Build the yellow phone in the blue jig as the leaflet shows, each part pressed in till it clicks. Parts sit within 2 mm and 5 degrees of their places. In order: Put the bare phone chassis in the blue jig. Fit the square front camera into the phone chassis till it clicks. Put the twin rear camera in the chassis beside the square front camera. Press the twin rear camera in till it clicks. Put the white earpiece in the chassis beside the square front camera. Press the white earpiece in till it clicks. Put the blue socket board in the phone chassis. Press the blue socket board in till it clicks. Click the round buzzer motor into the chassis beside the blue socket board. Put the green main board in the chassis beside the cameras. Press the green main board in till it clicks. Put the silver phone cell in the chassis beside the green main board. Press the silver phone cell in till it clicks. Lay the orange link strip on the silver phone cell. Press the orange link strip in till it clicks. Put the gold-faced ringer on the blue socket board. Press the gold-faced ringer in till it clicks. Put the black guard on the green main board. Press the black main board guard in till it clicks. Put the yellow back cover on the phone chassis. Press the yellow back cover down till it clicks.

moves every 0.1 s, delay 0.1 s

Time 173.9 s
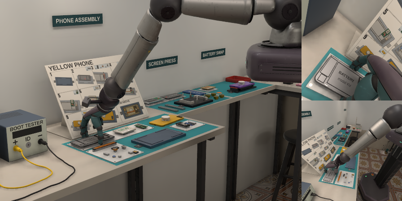C514 R448633628499600502430498572074t515502624i523589625m506594625r490540559l479540554e514513576

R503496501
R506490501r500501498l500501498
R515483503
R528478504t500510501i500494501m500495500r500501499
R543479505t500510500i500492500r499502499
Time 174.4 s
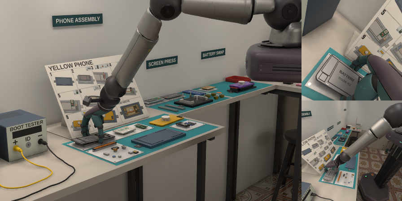C514 R449631629499600502430498572071t515505624i524590625m506591625r490541557l478541551e515511575

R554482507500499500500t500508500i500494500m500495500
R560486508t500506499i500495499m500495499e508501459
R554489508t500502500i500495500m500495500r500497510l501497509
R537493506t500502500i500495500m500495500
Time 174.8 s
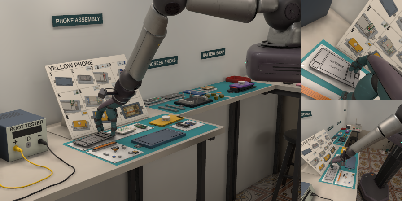C514 R464625630499600502430498571052t515516624i523581625m506585625r490543556l478542551e517508563

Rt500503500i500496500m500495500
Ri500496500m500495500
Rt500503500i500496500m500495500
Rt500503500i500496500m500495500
